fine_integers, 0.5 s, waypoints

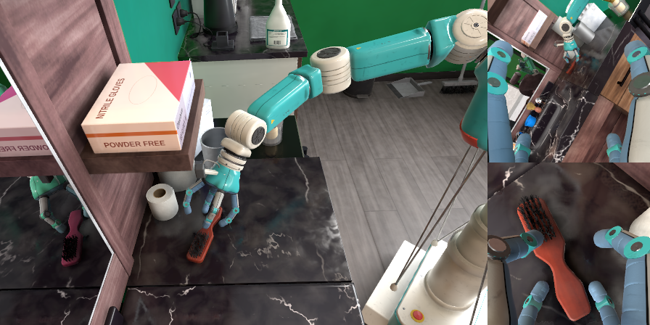R 674 -544 30, 67 -2 -75, -54 -70 -47, 68, tips 0 -41 123, 41 0 123, 0 40 123, -40 0 123. L 383 79 231, 27 -96 -12, -96 -25 -13, 126, tips 0 73 123, 73 0 123, 0 -73 123, -73 0 123. Camera 940 -159 605, -53 -51 -68, -66 75 -5
67427,-54443,2992,-24979,10615,-9615,6776,0,-4091,12275,4066,0,12295,0,4025,12283,-3990,0,12278,38274,7858,23107,14572,-12602,14221,12610,0,7274,12311,7281,0,12307,0,-7281,12307,-7281,0,12307

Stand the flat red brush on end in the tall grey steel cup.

66934,-54396,2646,-24976,10606,-9632,5720,0,-3828,12279,3723,0,12297,0,3719,12292,-3727,0,12258,38243,7871,23130,14564,-12606,14232,12610,0,7274,12311,7282,0,12307,0,-7281,12307,-7281,0,12307
